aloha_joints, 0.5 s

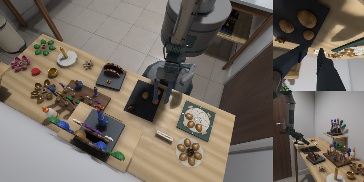R joints -2 51 134 -16 -54 6, 561 74 56, 72 25 -65, -25 96 10, 32. Torso joints 244. Base. Camera 872 79 699, -40 -20 -89, -49 87 3
[-0.036, 0.888, 2.330, -0.279, -0.940, 0.097, 0.36, 0.244, 0.000, 0.000, 0.000]

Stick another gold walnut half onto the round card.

[-0.121, 0.897, 2.309, 0.321, -0.920, 0.144, 0.36, 0.244, 0.000, 0.000, 0.000]
